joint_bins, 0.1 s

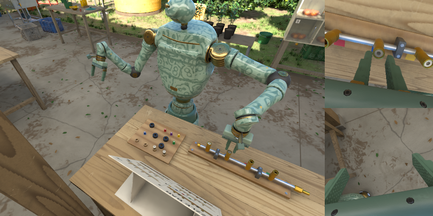R joints 23 19 44 118 132 165 77, 409 -501 143, 48 0 -88, 0 -100 0, 110. L joints 64 84 -63 100 116 -100 53, 411 501 123, 0 0 -100, 11 -99 0, 24. Torso joints 311. Base. Camera 967 521 791, -59 -45 -67, -60 80 0

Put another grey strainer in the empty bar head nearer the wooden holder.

128 128 128 128 128 128 128 255 134 119 130 131 132 116 144 56 128 128 128 128
